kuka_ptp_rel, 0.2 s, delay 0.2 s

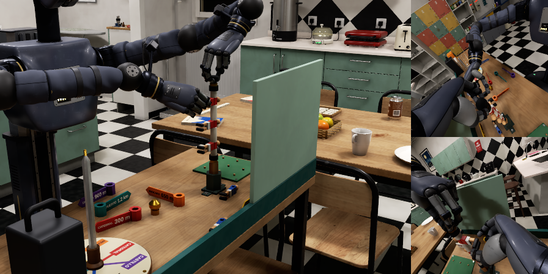R joints 97 31 -93 100 -119 31 -72, 593 80 283, -2 85 -53, 100 2 0, 17, tips 15 24 125, 15 68 125, 6 44 74, -10 40 66, -21 39 60. L joints 106 21 -80 41 128 -104 -61, 595 142 349, -14 1 -99, 12 99 -1, 22, tips 18 -29 124, 24 -66 125, 5 -65 125, -10 -42 56, -22 -42 51. Torso joints 657. Base. Camera 1373 -966 600, -56 77 -30, 81 59 0

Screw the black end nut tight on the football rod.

R: PTP_REL {A1 0.00, A2 -0.08, A3 -0.02, A4 -0.09, A5 0.02, A6 0.00, A7 -0.02}
R: GRIP(1.6)
L: PTP_REL {A1 -0.01, A2 -0.05, A3 -0.01, A4 -0.20, A5 -0.01, A6 -0.07, A7 -0.13}
L: GRIP(6.2)
